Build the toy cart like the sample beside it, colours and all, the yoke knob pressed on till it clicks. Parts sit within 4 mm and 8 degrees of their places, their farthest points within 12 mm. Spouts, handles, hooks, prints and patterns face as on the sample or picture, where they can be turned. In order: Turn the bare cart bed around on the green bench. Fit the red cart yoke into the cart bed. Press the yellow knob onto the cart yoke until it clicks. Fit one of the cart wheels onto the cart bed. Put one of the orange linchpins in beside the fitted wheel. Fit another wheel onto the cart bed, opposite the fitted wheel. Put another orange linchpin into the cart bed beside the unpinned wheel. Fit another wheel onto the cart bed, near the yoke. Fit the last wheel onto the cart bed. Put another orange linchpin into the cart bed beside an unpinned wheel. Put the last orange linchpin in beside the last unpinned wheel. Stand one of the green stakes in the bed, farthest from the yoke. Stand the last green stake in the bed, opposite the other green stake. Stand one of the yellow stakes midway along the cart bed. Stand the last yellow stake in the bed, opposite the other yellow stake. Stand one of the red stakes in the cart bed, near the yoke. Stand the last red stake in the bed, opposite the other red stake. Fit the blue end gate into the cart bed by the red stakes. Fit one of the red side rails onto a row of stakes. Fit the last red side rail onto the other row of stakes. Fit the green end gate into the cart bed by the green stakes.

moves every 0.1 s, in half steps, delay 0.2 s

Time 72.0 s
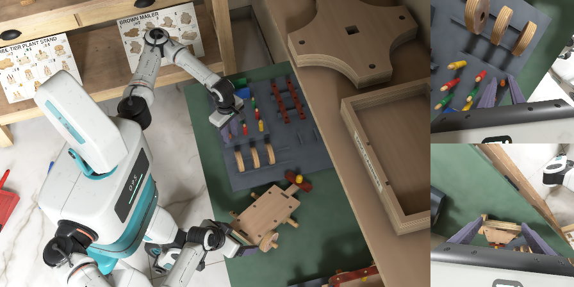C554 R472877426535586538427500568110e416799335 L466887530500600501432500427032e411809580

hold
hold
hold
L500482500
L500464500
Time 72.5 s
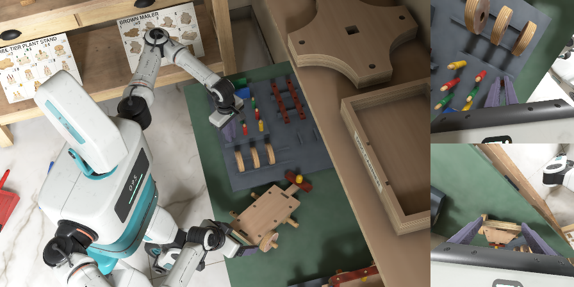C554 R472877426535586538427500568110e416799335 L466887530500600501432500427012e411809580

L500452498
L502448494498500502500
L513452477
L526458455498500504500
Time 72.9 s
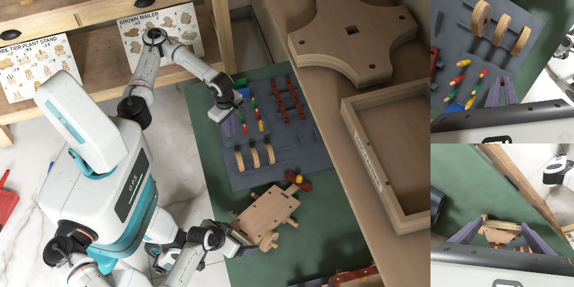C554 R472877426535586538427500568110e416799335 L465878529500600500432500427012e410809580

L539466434498500504500
L548472420496500504500
L550476414496500504500
L550476412496500502500
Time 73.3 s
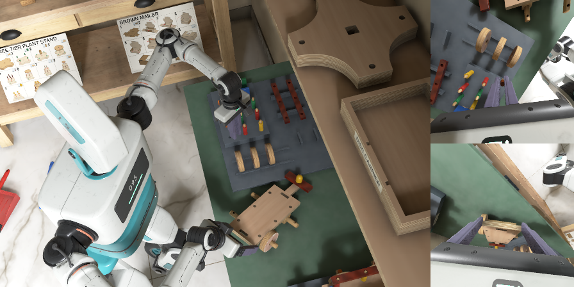C554 R472877426535586538427500568110e416799335 L472870518497600499432497427012e422808577

L550478412496500502500e585484444
L550482412496500502500e579478438
L552488412496500502500
L552490410494500502500
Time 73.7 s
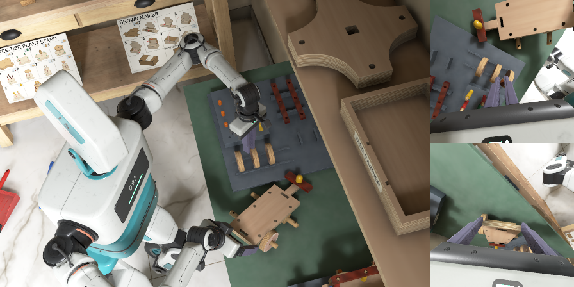C554 R472877426535586538427500568110e416799335 L484864498494600496432493427012e444805565

L552494410494500502500
L552496410496500502500
L552500410496500502500
L550504410496500502500
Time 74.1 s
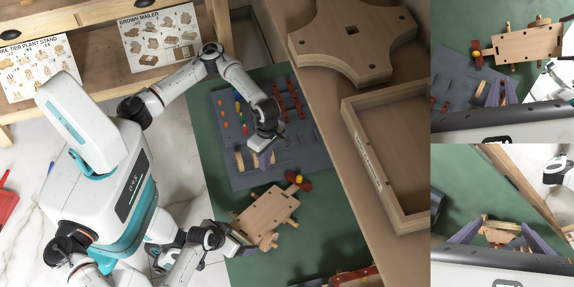C554 R472877426535586538427500568110e416799335 L496863478491599493432489427012e460802549

L550506410496500502500
L548506410494500502500
L541508408494500502500
L531508403494500502500
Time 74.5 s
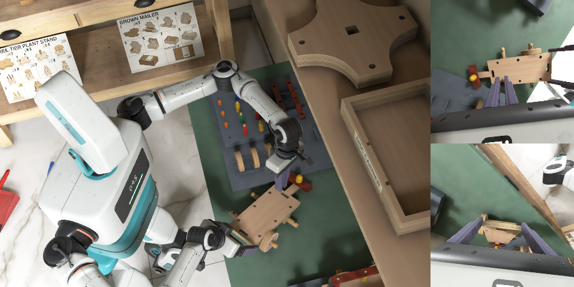C554 R472877426535586538427500568110e416799335 L507863458488599490433485428012e471802529

L513508405496500502500
L490510411496500502500
L464510424496500502500
L445512437496500502500
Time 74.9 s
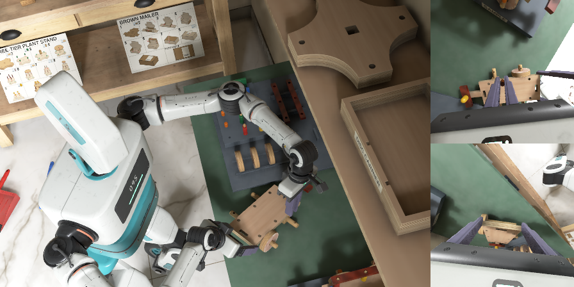C554 R472877426535586538427500568110e416799335 L511865437485598487433480428012e475804507

L450526454496500502500
L463538470
L481536485498500502500
L492526494498500502500
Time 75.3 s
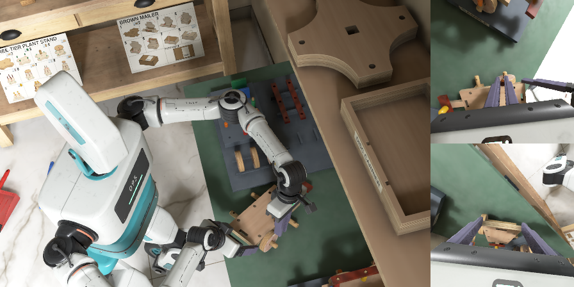C554 R472877426535586538427500568110e416799335 L501870424484598484433478429012e475806500

L496516498
L500508500
L500504500
hold
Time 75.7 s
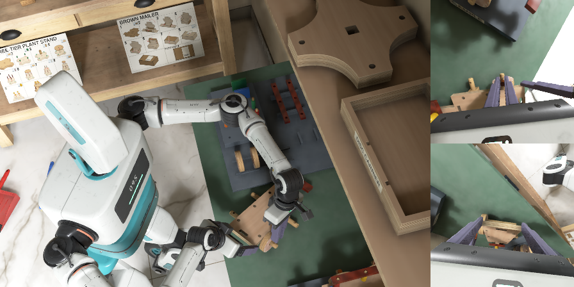C554 R472877426535586538427500568110e416799335 L499875422483597484434476429012e475809500

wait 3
L500502500
L500506500498498500500
L498510498
L498512498
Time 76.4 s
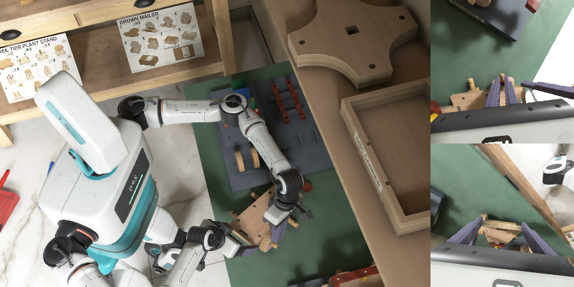C554 R472877426535586538427500568110e416799335 L499875422483597484434477429012e475810500

L496512498
L498510498
L498512498
L498512498
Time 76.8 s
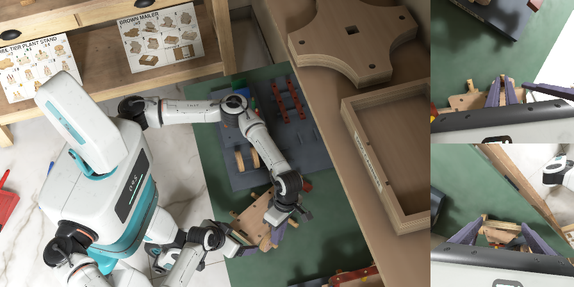C554 R472877426535586538427500568110e416799335 L499878422483597483434476429012e475811500

L498514498
L498514498
L498516498
L498516498
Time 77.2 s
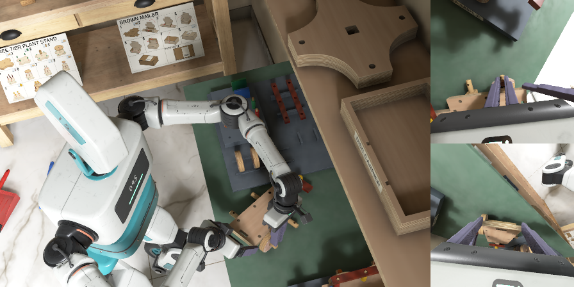C554 R472877426534586538427499568110e416799335 L499879422483597483434476429012e475812500

L498516498
L498514498
L498512498
hold
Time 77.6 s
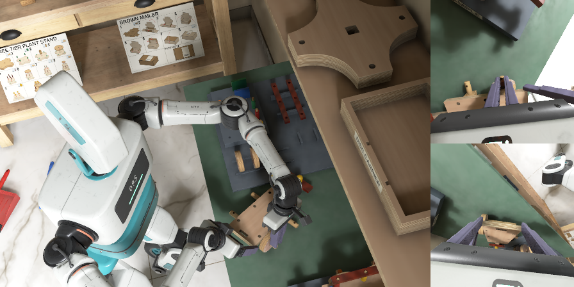C554 R472877426534586538427499568110e416799335 L498882421483597483434476429012e475813500

hold
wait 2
L500502500500500498512
L502496500
L502496500
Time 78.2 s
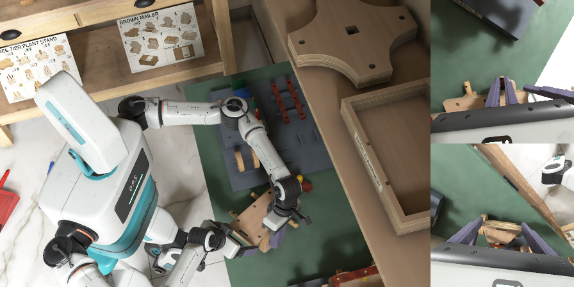C554 R472878426534586538427498568110e416799335 L498882421483597483434476429012e475813499

L500496500
L502484502
L506466508500498500540
L507452526502492500540e503468526
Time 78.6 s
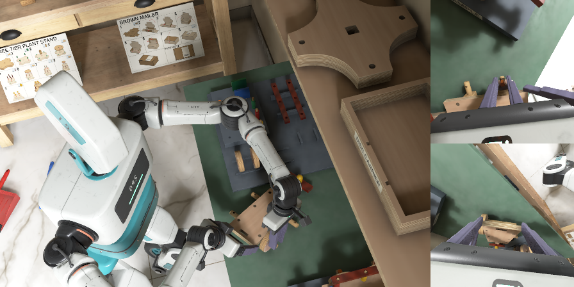C554 R472877426535586537427500568110e416799335 L498882421484597483434476429024e475813500

L506446546504484498540
L502456574506474498528
L501470596508466498500
L501480606510464498500
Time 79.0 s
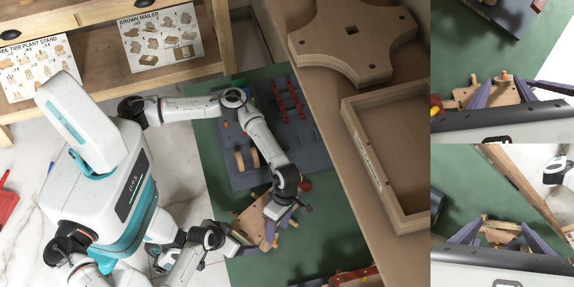C554 R472877426535586538427500568110e416799335 L499872427486598483439478424064e475807505

L499486608510464498500
L497490608508466498500
L497494608508470498500
L499494608510472498500
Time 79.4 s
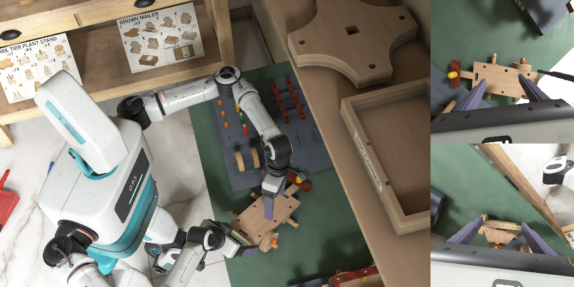C554 R472877426535586538427500568110e416799335 L500867450492599487461484409092e472803526

L499494608510470500500
L497496608508468500500
L497500610508466498500e451496568
L499502608512464497500
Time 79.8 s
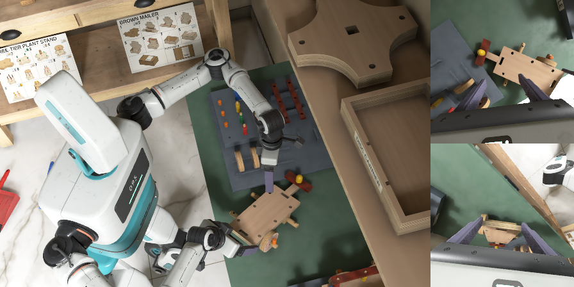C554 R472877426535586538427500568110e416799335 L499865474496600491484491402092e463803544

L497506600512464497500
L498516584508472498500
L499524566504484500500
L498524538504492500500
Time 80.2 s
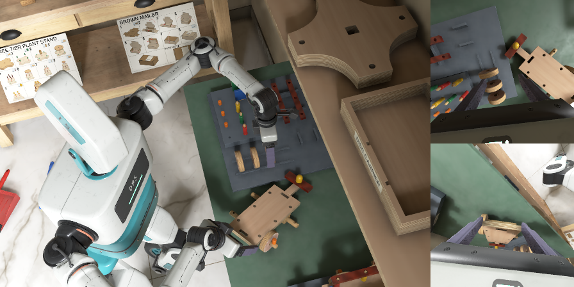C554 R472877426535586538427500568110e416799335 L498866498500600498511498401092e452803558

L499522512
L500516502
L500510500500500500500
hold
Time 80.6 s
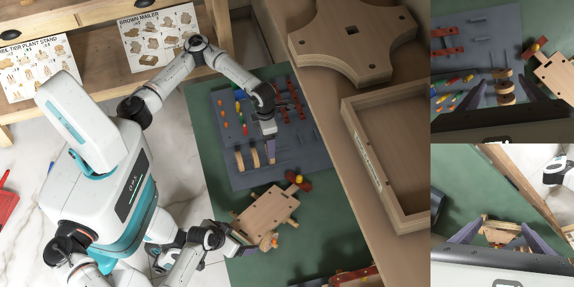C554 R472877426535586538427500568110e416799335 L498871507500600500520500402092e447805563

hold
L500500500
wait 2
L500512500
L502526500
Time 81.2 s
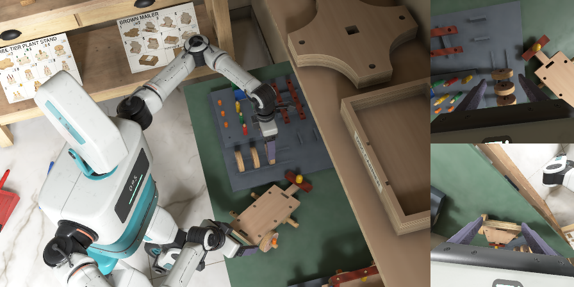C554 R472877426535586538427500568110e416799335 L498872507500600500520500402092e447805563

L502538500
L500544498
L500542500
L500538500
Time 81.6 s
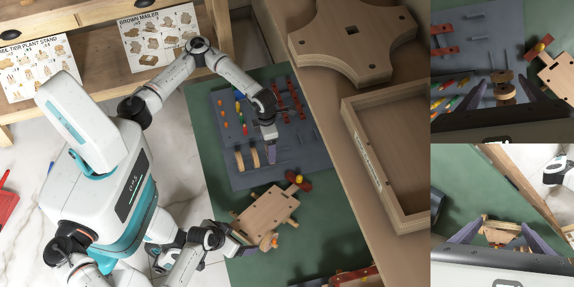C554 R472877426535586538427500568110e416799335 L498879507500600500520500402092e448807563

L500530500
L500518500
L500508500
hold
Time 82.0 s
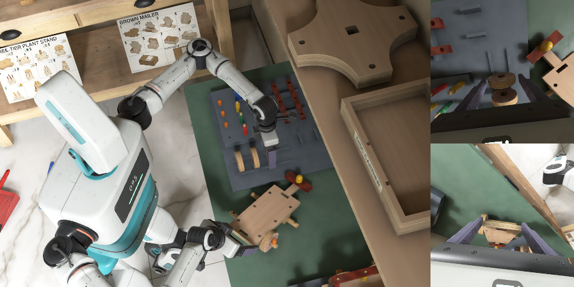C554 R472877426535586538427500568110e416799335 L498887507500600500520500402092e448809562

hold
L500498500500500500471
hold
L500500500
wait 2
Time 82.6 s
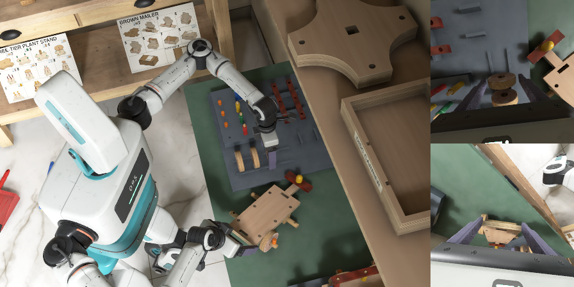C554 R472877426535586538427500568110e416799335 L498887507500600500520500402089e448809562

hold
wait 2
L500484500
L498466500498502500500
L494446494494510502500
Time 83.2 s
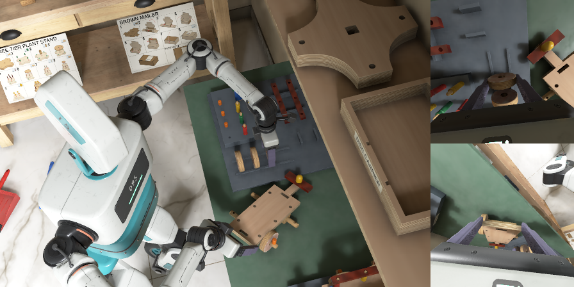C554 R472877426535586538427500568110e416799335 L498887507500600500520500402074e448809562

L491432486488518503500e492480506
L479424471484526507500
L468424456482532507500
L457448442480534507500
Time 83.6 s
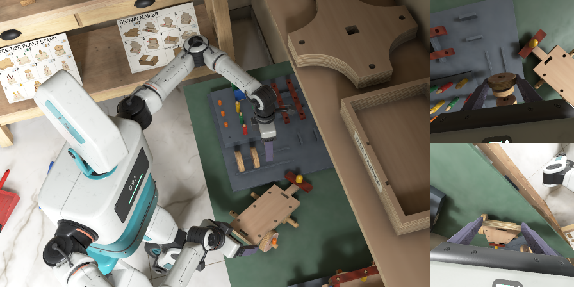C554 R472877426535586538427500568110e416799335 L497874505498600493510494401074e446806564

L449476431478534507500
L442504423480532509500
L438524419480530507500
L438530417480532507500
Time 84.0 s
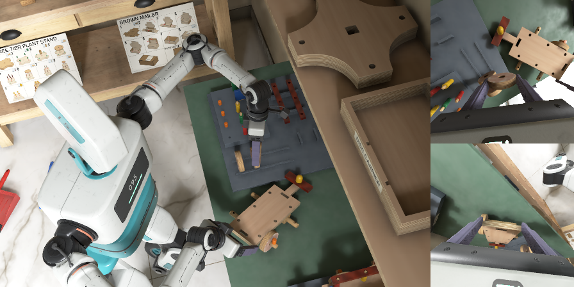C554 R472877426535586538427500568110e416799335 L487864491490597480485478404074e446805564

Re500500502 L438528419478532507500e521508481
L438526419478532507500e525508475
L438524421478532507500e527512473
L440526425480532507500
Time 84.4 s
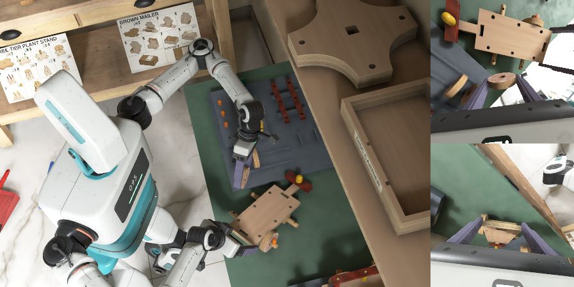C554 R472877426535586538427500568110e416798335 L473871473478592469463463415074e451807560

L445530433482530507500
L464542456484524505500
L481550477486518503500
L492542492492510502500
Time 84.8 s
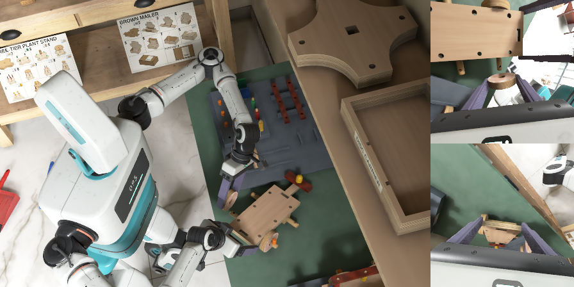C554 R472877426535586538427500568110e416799335 L460878457465586463447449432074e457811553

L498528498
L500516500
L500510502
hold
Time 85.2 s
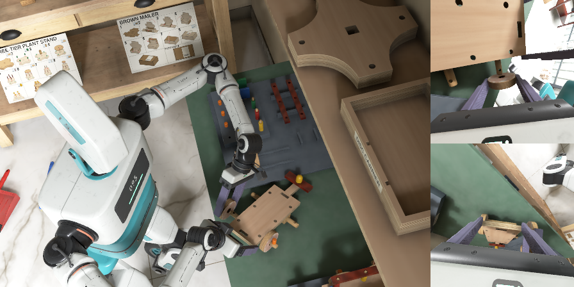C554 R472877426535586538427500568110e416799335 L458886455461583461444445438074e459816551

hold
L500500500
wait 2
L502500498498500500500
L506498494
L510498492498500500500
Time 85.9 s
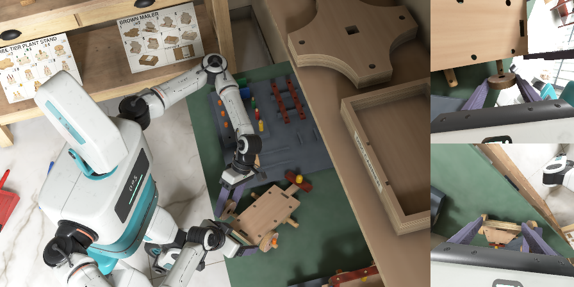C554 R472877426535586538427500568110e416799335 L458887455461584461444445438074e459816551

L508500492498500498500
L506500494
L506498492
L508498492
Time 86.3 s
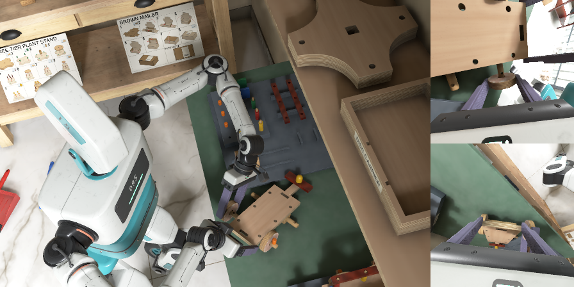C554 R472877426535586538427500568110e416799335 L460887453462583460443445439074e459817550

L508500492
L508500492
L508500492
L508500494
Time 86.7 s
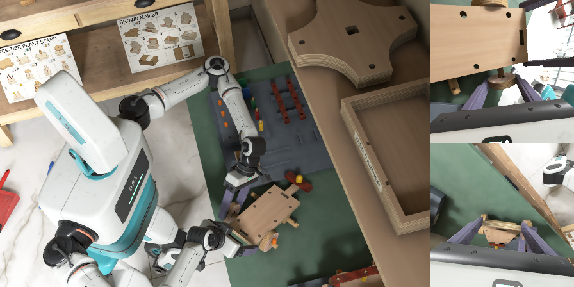C554 R472877426535586538427500568110e416799335 L462887452462583460443445439074e460817548

L506500494
L506500492
L508500492
L508500492
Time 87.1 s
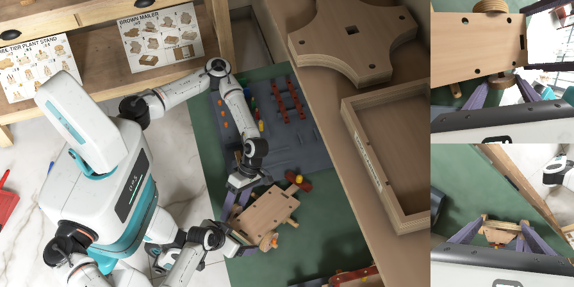C554 R472877426535586538427500568110e416799335 L464887450462583460443445439074e462817546

L506500492
L506500494
L508500494
L508500492
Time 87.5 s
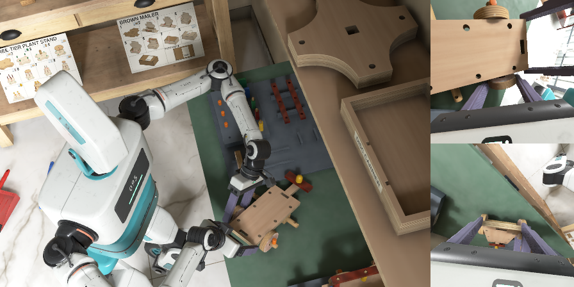C554 R472877426535586538427500568110e416799335 L465887448462583460443445439074e463817544

L506500492
L504498494
hold
L502500500
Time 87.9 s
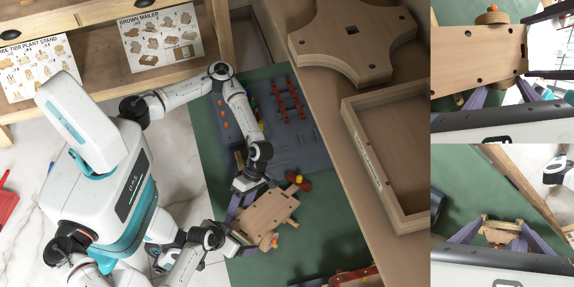C554 R472877426535586538427500568110e416799335 L467887447462583460443445439074e464818543

hold
hold
L500500500500500500511
hold
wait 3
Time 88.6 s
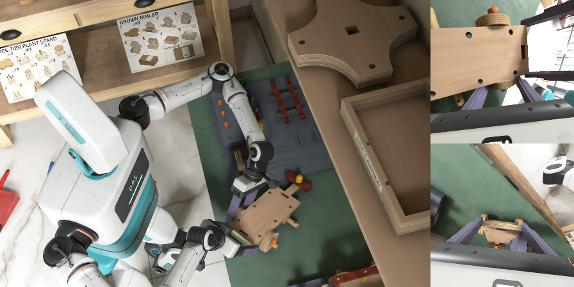C554 R472877426535586538427500568110e416799335 L467887447462583460443445439074e464818542

hold
L502492504
L508478510
L515466517
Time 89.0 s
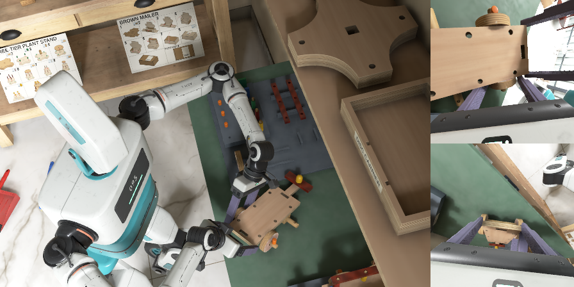C554 R472877426535586538427500568110e416799335 L467887447462583460443445439085e464818542

L521456521
L521454523
L517458523502500500500
L508460532504500498500
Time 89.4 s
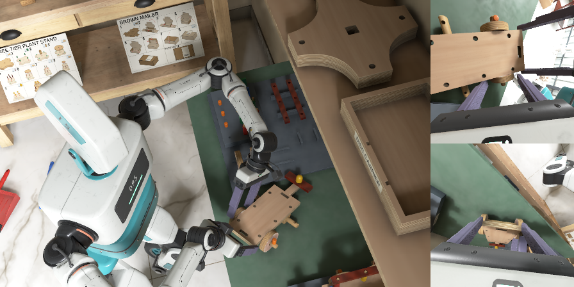C554 R472877426535586538427500568110e416799335 L471878451462583459443445439085e463815545

L501458554504500494500
L494464578508500492460e463472552
L491472594513500489460
L489480600515500487460
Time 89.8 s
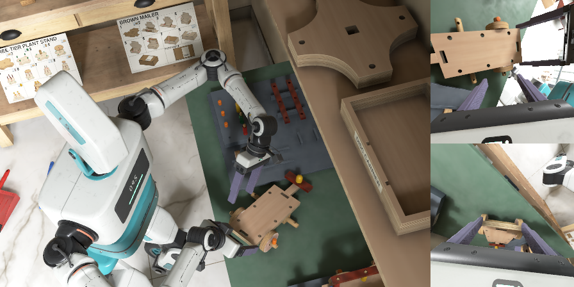C554 R472877426535586538427500568110e416799335 L472869461465586462442448437085e459811550

L487486603515502489500
L485490605514502491470
L483492603512500491500
L483494603512500491500
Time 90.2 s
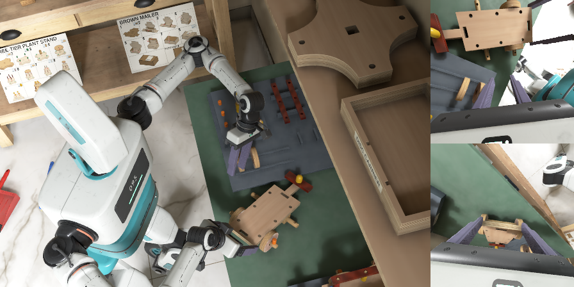C554 R472877426535586538427500568110e416799335 L470865483473592471437461433045e447807563

L483494603512502491500
L485494603512502491500
L485494603512500491500
L483498603513500489500
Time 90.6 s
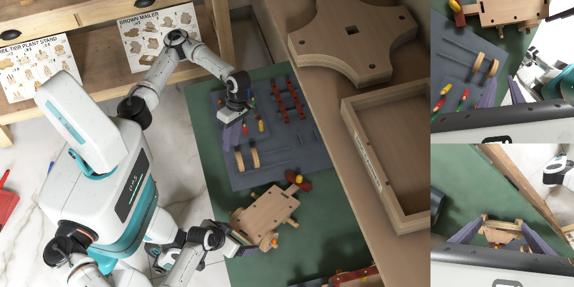C554 R472877426535586538427500568110e416799335 L466863507481596479434472430032e430807574

L485506603515500489500e419510518
L485520601515500489500e419514512
L487534595515502487500e420512508
L490550578515502487500e430506503
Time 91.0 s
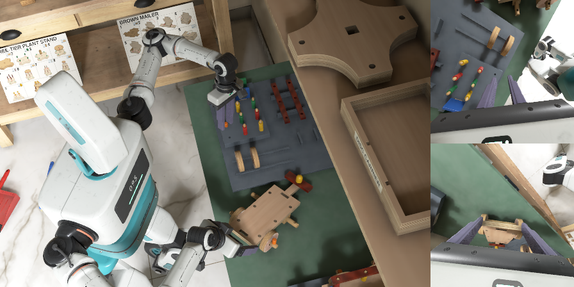C554 R472877426535586538427500568110e416799335 L463864530490599488433485428032e411809580

L493564552515500489500e452502500
L499560528510500492500
L499540512
L500522502
